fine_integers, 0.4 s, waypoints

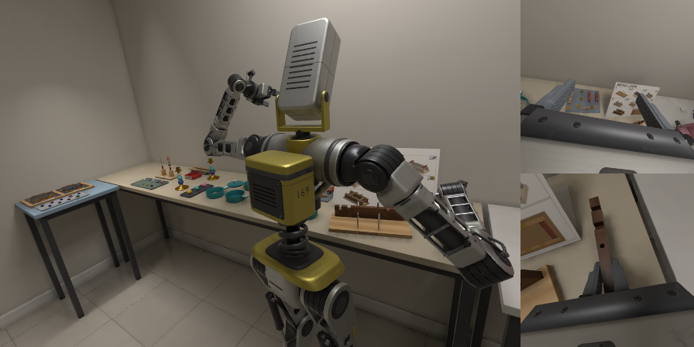R 505 -262 58, 61 12 -78, 20 -98 0, 18. L 298 384 525, 90 -4 -43, 4 -98 18, 110. Base. Camera -535 -520 592, 58 75 -31, 76 -64 -11
50458,-26227,5817,-28937,-2950,-10106,1759,29785,38395,52522,25382,1949,16030,11000,0,0,0

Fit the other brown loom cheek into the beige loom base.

49583,-24936,13729,-28333,-4733,-9887,0,29756,38428,52494,25379,1949,16031,11000,-1,0,0
